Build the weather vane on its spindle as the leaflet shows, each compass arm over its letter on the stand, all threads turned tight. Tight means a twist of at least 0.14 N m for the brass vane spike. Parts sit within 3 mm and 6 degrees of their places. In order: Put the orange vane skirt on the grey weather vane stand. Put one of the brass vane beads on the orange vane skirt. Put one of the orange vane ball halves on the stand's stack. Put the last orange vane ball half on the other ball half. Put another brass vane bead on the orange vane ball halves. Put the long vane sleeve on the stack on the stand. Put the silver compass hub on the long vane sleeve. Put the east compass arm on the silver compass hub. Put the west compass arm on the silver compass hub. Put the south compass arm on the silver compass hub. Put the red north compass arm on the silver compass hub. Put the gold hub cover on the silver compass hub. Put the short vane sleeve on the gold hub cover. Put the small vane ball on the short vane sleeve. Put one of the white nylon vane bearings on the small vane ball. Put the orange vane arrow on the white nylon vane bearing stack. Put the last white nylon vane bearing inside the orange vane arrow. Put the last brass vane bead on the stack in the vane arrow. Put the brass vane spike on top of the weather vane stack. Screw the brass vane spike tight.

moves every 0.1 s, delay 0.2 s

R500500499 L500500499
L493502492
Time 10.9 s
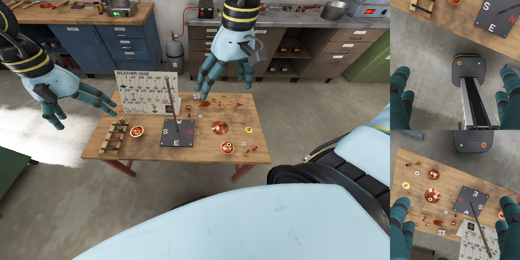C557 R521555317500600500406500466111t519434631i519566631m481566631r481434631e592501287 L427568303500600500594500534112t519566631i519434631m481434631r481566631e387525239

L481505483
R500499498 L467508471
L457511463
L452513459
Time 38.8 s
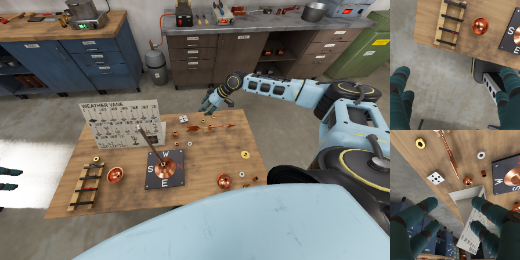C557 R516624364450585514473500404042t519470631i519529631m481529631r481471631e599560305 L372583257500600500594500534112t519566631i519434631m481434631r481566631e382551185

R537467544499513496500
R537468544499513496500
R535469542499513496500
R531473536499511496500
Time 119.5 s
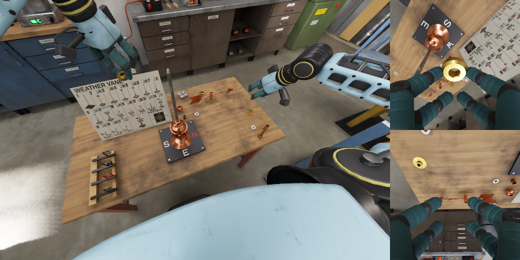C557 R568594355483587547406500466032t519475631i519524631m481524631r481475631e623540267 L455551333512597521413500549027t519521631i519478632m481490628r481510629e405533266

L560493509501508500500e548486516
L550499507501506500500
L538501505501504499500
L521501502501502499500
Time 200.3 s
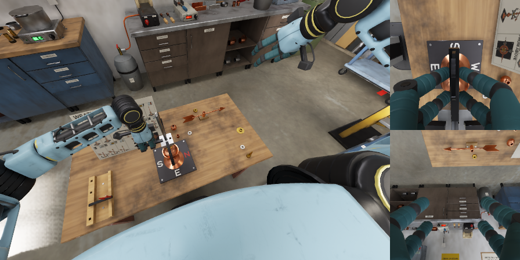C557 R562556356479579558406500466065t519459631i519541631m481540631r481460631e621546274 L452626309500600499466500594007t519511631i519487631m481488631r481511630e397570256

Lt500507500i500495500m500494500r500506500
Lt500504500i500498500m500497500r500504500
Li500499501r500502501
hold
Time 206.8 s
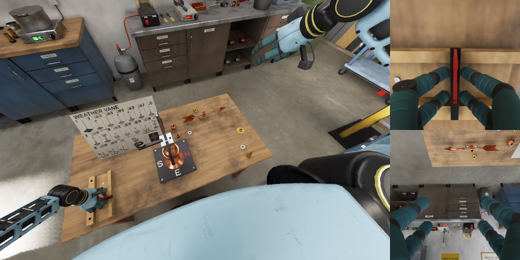C557 R562555356479579558406500466065t519459631i519541631m481540631r481460631e621546275 L383685259500600500536500407012t519514631i519486631m481485631r481513631e381573208

Lt500495498i500508497m500506498r500492497
Lt500487493i500520490m500518491r500481490
Lt500480489i500530483m500528483r500470482
Lt500479488i500532480m500530481r500468480
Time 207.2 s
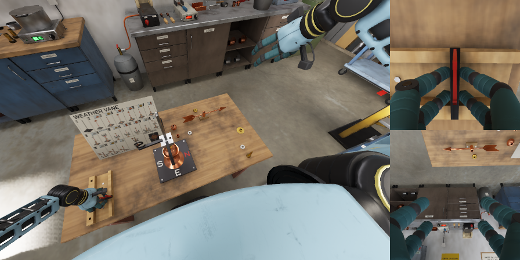C557 R562555356479579558406500466065t519459631i519541631m481540631r481460631e621546275 L383685259500600500536500407008t519512632i519487632m481488632r481512632e381572208

hold
Lt500481490
Li500531481
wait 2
L500486500
L501472500
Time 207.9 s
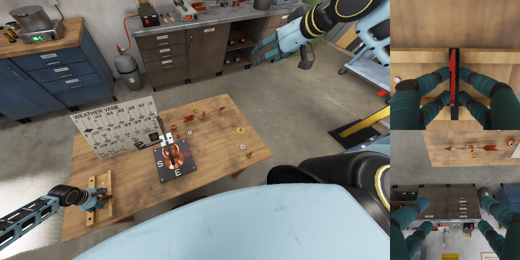C557 R562555356479579558406500466065t519459631i519541631m481540631r481460631e621546275 L383685259500600500536500407005t519510630i519488631m481489631r481510631e381573208

L500461499
L501458499
L503456501
L507455505499501500500
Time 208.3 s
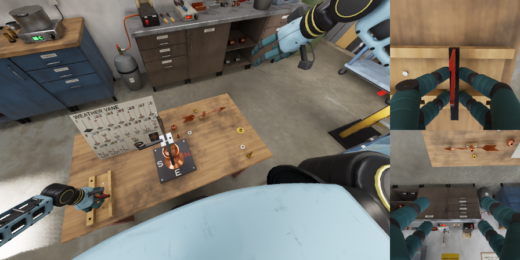C557 R562555356479579558406500466065t519459631i519541631m481540631r481460631e621546275 L383677259500600501536501407005t519510630i519488631m481489631r481510631e380568205

L516454513499502500500
L525452521499503500500
L532450526500503500500
L534450528500504500500
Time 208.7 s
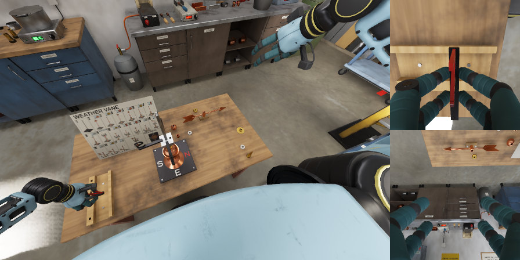C557 R562555356479579558406500466065t519459631i519541631m481540631r481460631e621546275 L385661261500600500535500406005t519510630i519488631m481489631r481510631e379560201

L535450528500504500500
L535450529500504499500
L535450529500504499500
L535450529500504500500
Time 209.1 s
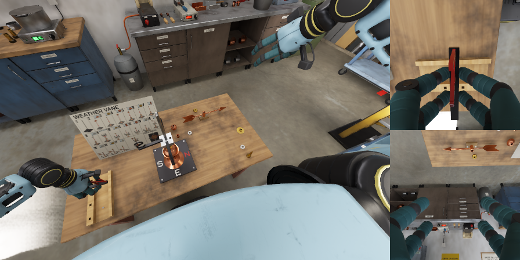C557 R561555356479579558406500466065t519459631i519541631m481540631r481460631e621546275 L397644271499600501531501405005t519510630i519488631m481489631r481510631e378559203

L535450528499504500500e501505537
L536449528499504500500
L536449529500504500500
L535449529500504500500
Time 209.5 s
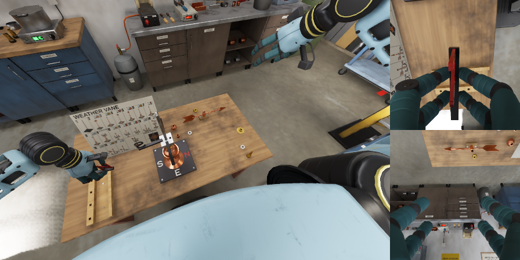C557 R562555356479579558406500466065t519459631i519541631m481540631r481460631e621546275 L409626281500600500526501403005t519510630i519488631m481489631r481510631e378561212

L535450528500504499500
L535450528500504499500
L536450528500504499500e516487552
L536449528500504500500t500482491i500532480m500530481r500470481e517474550
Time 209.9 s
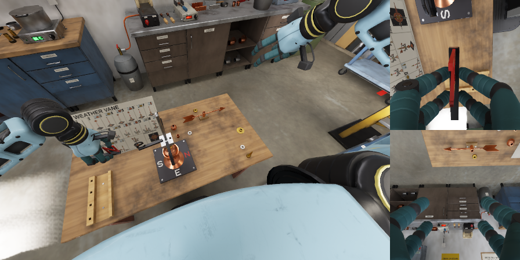C557 R562556356479579558406500466065t519459631i519541631m481540631r481460631e621546275 L422608292500600500522500402005t519510630i519488631m481489631r481510631e380562228

L535450528500504500500e520460548
Re500500502 L535450527500504500500e521452541
L534450527501504500500e525447536
L534449527501504500500e529449532
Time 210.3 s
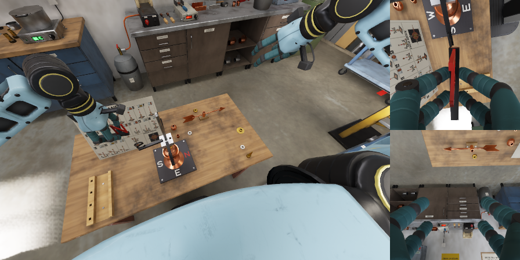C557 R562556356479579558406500466065t519459631i519541631m481540631r481460631e621546275 L434590302500600500517500401005t519510630i519488631m481489631r481510631e386554246

L533450527501503500500e534451529
L533451526501503499500e537458526
L528459522501503499500e534464519
L522468517501503499500e529471513
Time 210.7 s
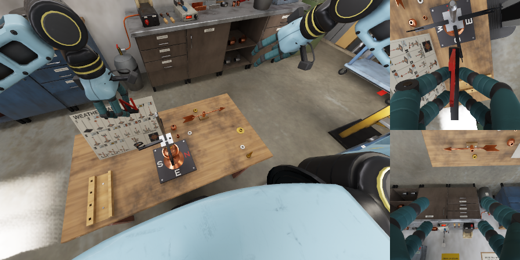C557 R562556356479579558406500466065t519459631i519541631m481540631r481460631e621546275 L447572312499600499512499401005t519510630i519488631m481489631r481510631e396536258

L512481509501502500500e518483507
L505491503
L500497499
hold
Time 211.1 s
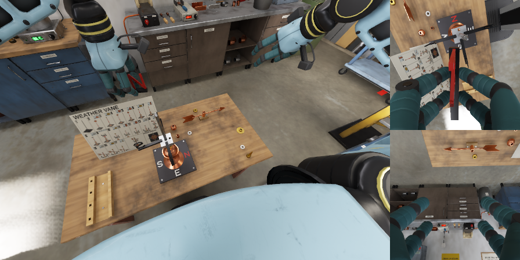C557 R561556356479579558406500466065t519459631i519541631m481540631r481460631e621546274 L455560320500600499509499400005t519510630i519488631m481489631r481510631e406524264

hold
hold
hold
L499500498
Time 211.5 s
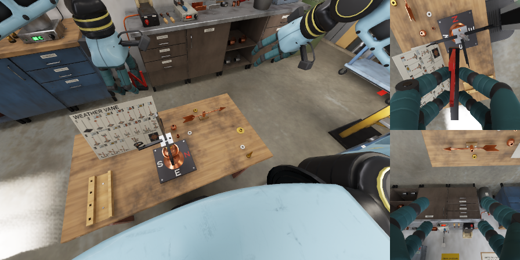C557 R561555356479579558406500466065t519459631i519541631m481540631r481460631e621546275 L456559320500600500508500400005t519510630i519488631m481489631r481510631e407524264

L498500497
hold
hold
hold
